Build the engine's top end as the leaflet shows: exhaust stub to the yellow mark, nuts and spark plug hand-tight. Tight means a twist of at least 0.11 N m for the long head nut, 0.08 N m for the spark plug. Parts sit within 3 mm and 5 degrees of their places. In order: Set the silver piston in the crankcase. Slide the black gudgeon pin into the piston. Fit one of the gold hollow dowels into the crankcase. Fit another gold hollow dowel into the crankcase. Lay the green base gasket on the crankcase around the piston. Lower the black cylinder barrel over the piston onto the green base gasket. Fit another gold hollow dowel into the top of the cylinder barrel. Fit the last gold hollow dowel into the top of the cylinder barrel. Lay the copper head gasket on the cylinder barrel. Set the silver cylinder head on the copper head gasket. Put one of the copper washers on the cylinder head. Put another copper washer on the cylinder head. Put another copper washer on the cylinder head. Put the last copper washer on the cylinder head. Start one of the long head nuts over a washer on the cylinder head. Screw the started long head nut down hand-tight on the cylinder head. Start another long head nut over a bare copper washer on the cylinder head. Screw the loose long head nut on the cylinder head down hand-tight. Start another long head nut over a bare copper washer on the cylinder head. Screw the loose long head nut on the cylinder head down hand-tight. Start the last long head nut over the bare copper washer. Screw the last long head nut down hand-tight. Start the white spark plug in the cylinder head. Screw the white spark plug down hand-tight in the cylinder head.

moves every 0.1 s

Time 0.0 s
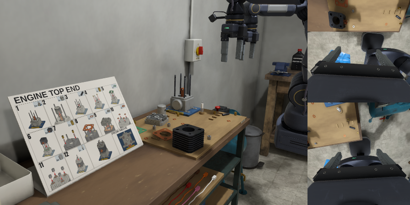C515 R618532573500600500566500576110e695472588 L578525498500600500565500576110e641471451

R501499500 L501499500
R501496500 L501496500
R501490500e500491500 L502490500e500491500
R502482499e501482500 L502482499e501482500
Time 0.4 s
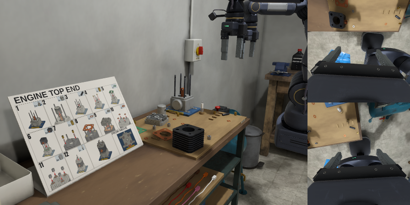C515 R618529573500600500565500576110e694471588 L578522498500600500565500576110e640470451

R502478499e501477500 L502477499e501477500
R502481500e500479500 L502480500e500479500
R501487500e500485500 L501487500e500485500
hold
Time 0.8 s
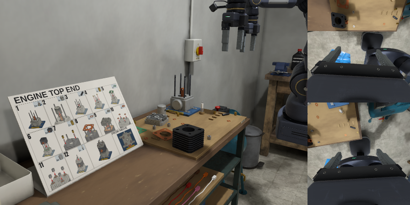C515 R618522573500600500565500576110e694463588 L578516498500600500565500576110e641462451

hold
hold
hold
hold
B499501494
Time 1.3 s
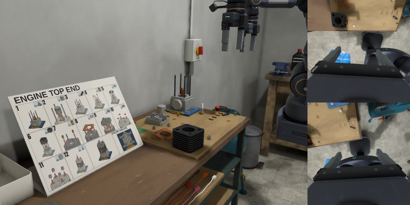C515 R618522573500600500566500576110e694462588 L578516498500600500565500576110e641461452

B498504481
B497507466
B496510452
B495512441
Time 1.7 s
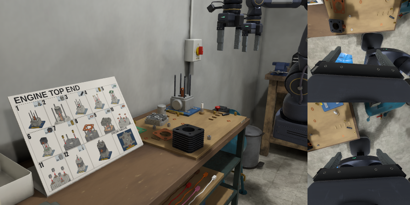C515 R624522577500600500573500568110e700462585 L576516507500600500573500568110e635461453

B494513432
B493514426
B493515422
B493516422
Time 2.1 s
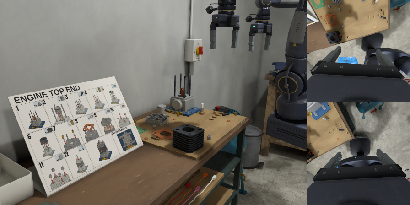C515 R637522583500600500586500551110e713462575 L576516524500600500586500551110e622461459

L501499499 B494515426
B494513434
B495512441
B496509453
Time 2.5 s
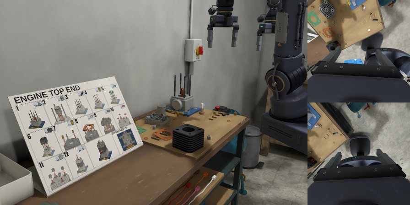C515 R649522585500600500594500534110e723462563 L578516539500600500594500535110e612461468

B497506468
B498503483
hold
hold
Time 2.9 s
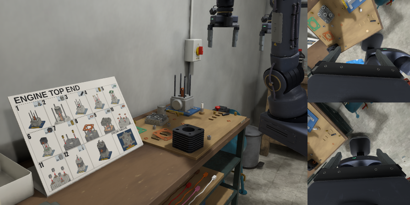C515 R652522586500600500595500530110e726462559 L579516543500600500595500531110e609461471

hold
R503499499 L499500500500500500462
R513499499 L491506505500497500500
R525500499 L481514512500494500500
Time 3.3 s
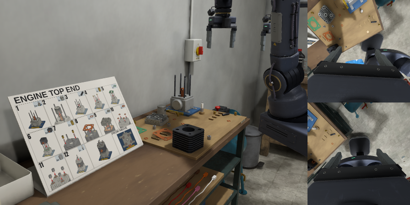C515 R656522586500600500595500530110e727462558 L576517544500600500594500533098e608461472

R539500500 L470521519500491500500
R547499500 L463525522500489500500
R551499499 L460527524500489501500
R549499499 L459528525501488501500
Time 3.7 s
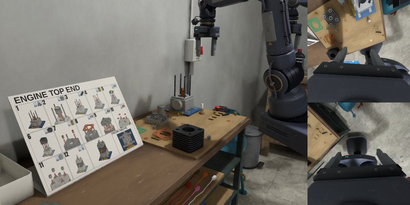C515 R674523586500600500595500530110e740460549 L561528554500600499588500547072e601460485

R540499499 L458529526501488501500
R528499499 L458529525500488501500
R515500499 L457529526500488501500
L457529526501488500500
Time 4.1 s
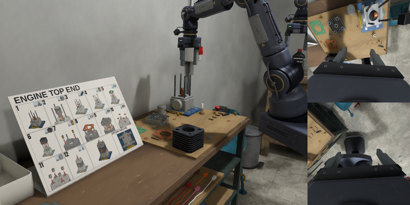C515 R684523586500600500595500530110e747460541 L543540564500600499579500561072e591464501

L458528526501488500500
L459528525501488501500
L459529525500488501500
L460531524500488501500
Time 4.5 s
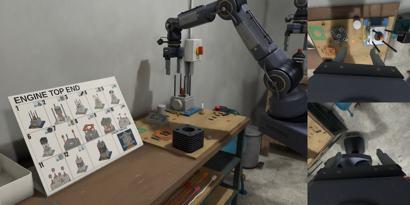C515 R684523586500600500595500530110e747460541 L526552575501600499568500574072e579474517

L465535521501488501500
L471540518501490501500
L481542512501494500500
L488543507
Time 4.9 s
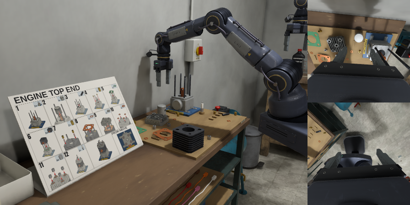C515 R684523586500600500595500530110e747460540 L515569581501600500558500581072e570488529

L494545504
L498543502
L501537500500500501500
L501528499
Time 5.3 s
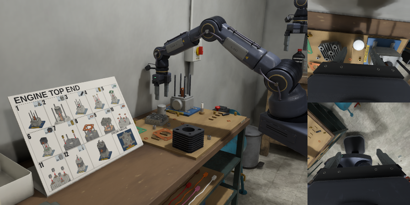C515 R684523586500600500595500530110e747460540 L514586582500600500558500581072e566496532

L501515499
hold
hold
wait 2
R502499499
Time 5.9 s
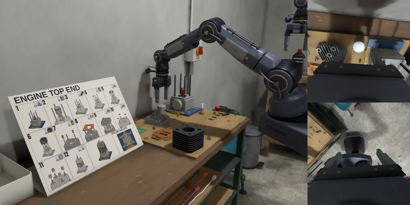C515 R684523586500600500595500530110e747460540 L513589582500600500558500581072e566497533

R503499499 L502498499
hold
L502498499
hold
hold
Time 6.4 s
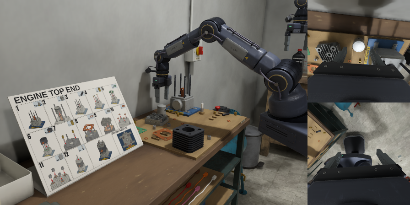C515 R684522586500600500595500530110e748460540 L514589582500600500558500581072e566497533

L501510500
L501521500500501500500
L501526499
L500522499
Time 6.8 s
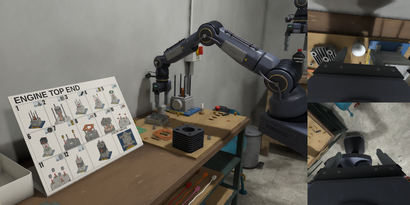C515 R684522586500600500595500530110e748460540 L514597582500600500559500581072e565500534

L501513499
hold
hold
L501498499500500500462
hold
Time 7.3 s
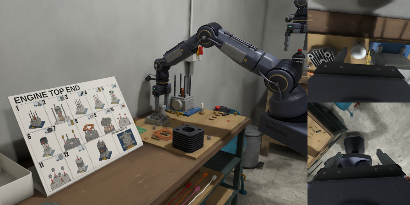C515 R684522586500600500595500530110e748460540 L514599582500600500559500581072e564502535

L501499500
hold
hold
hold
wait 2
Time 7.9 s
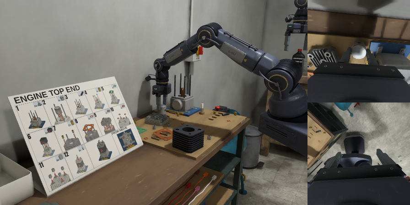C515 R684522586500600500595500530110e748460540 L514599582500600500559500581046e564502535

L501486499
L502471500500498500500
L503455500501489501500
L504448501500479500500
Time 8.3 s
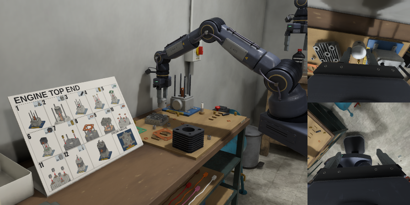C515 R684522586500600500595500530110e748460540 L514587582500600500550500586046e566497534

L505443501500473500500
L505443502500472500500
L505443502500472500500
L506442501500471500500
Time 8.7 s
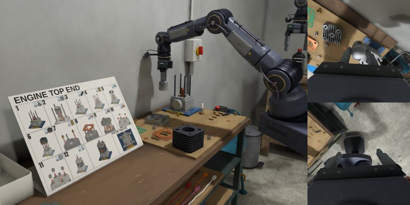C515 R684522586500600500595500530110e748460540 L516564583500600500513500599046e572488532

L506443501500471500500
L506444501500472500500
L509445503500470500500
L514446506500467500500
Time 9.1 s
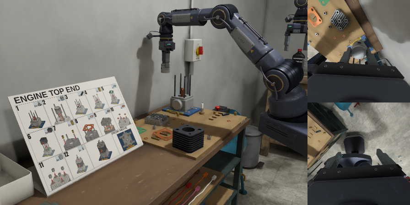C515 R684522586500600500595500530110e748460540 L519541584500600500470500595046e577483532

L524455511500466500500
L535467515500466500500
L543486519500467500500
L545504520500470500500
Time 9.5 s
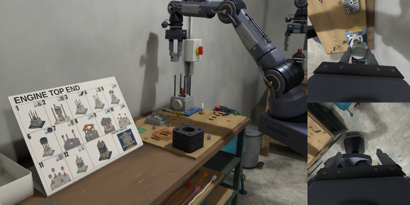C515 R684522586500600500595500530110e748460540 L533531592500600500430500571046e585478533

L536522516500478500500
L525533511500487500500e507495499
L513541505
L506544501
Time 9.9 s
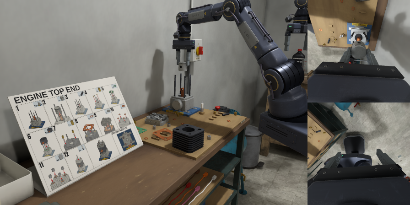C515 R684522586500600500595500530110e748460540 L542545596500600500419500559046e589476534

L502544499
L501543499
L501536499
L501526499
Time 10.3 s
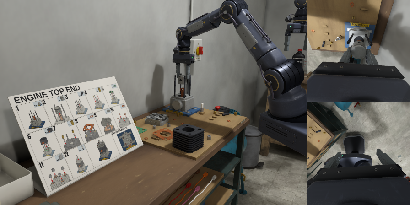C515 R684522586500600500595500530110e748460540 L542562596500600500419500559046e587478536

L501513499
L501504499
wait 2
L501500499
L501502500
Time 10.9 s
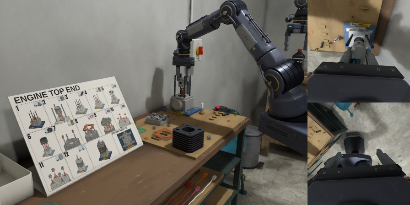C515 R684522586500600500595500530110e748460540 L542565596500600500419500559046e587479537

L501503500500499500500
L500504500
L500504499
L501504499
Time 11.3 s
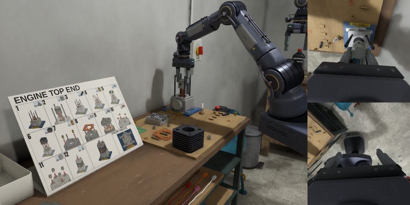C515 R684522586500600500595500530110e748460540 L542567596500600500419500558046e587480538

L501504499
L501504499
L501504499
L501504499
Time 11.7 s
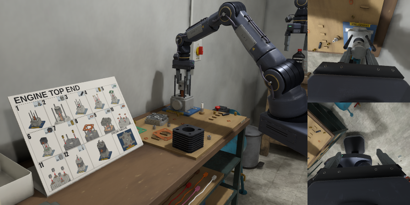C515 R684522586500600500595500530110e748460540 L542569596500600500419500558046e586481538

L501505499
L500505499
L500505499
L501504499
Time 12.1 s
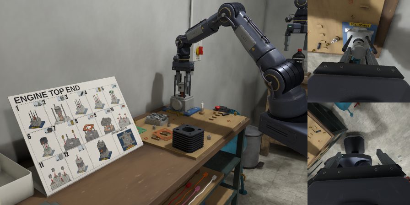C515 R684522586500600500595500530110e748460540 L542571596500600500419500558046e586481539

L501504499
L501504499
L501505499
L501505499
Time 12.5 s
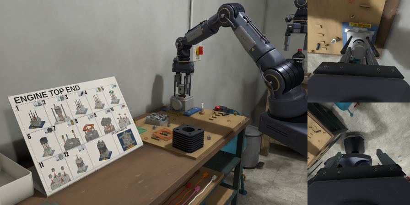C515 R684522586500600500595500530110e748460540 L542574596500600500419500558046e586482540

L501503499
hold
hold
L501500499500500500516
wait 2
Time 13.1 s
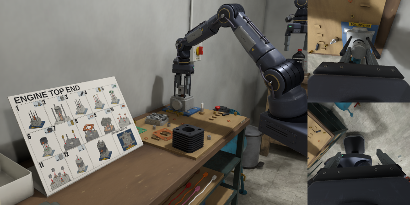C515 R684522586500600500595500530110e748460540 L542575596500600500419500558046e585482540

hold
hold
hold
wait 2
L500486500
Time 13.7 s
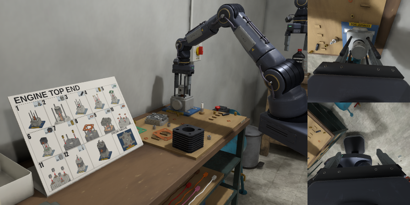C515 R684522586500600500595500530110e748460540 L542575596500600500419500558062e585482540

L500472499
L501460499
L503457498
L505454499
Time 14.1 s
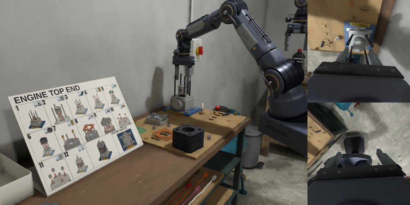C515 R684522586500600500595500530110e748460540 L542561596500600500419500558062e588478536

L511455497500501501460
L523465492499504502460
L536475487498506504460
L545494484497508505500
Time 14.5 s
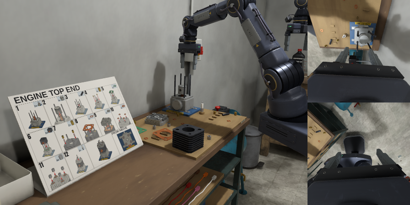C515 R684522586500600500595500530110e748460540 L551546594497600499421498562062e594471529

L546513484496508506500
L544528485495509506469
L540535487495510506500
L537539488496510505500
